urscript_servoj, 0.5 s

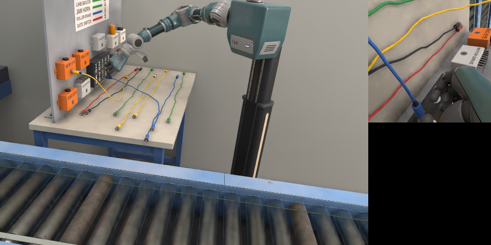R joints -44 77 21 93 79 -22 -71, 450 -564 935, 39 -58 -71, 63 73 -25, 10, tips 18 30 106, 17 65 108, 6 44 74, -10 41 65, -21 39 59. Torso joints 805. Base. Camera 1139 989 1486, -56 -71 -43, -81 58 9
servoj([-0.7766, 1.3479, 0.3662, 1.6187, 1.3701, -0.3925, -1.2350])
rq_move(229)
set_thumb([0.018, 0.030, 0.106])
set_index([0.017, 0.065, 0.108])
set_middle([0.006, 0.044, 0.074])
set_ring([-0.010, 0.041, 0.065])
set_little([-0.021, 0.039, 0.059])
set_torso([0.805])
set_base([0.000, 0.000, 0.0000])

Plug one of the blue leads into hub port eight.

servoj([-0.6349, 1.4333, 0.0692, 1.5532, 1.2632, -0.1984, -1.0636])
rq_move(228)
set_ring([-0.010, 0.040, 0.066])
set_torso([0.806])
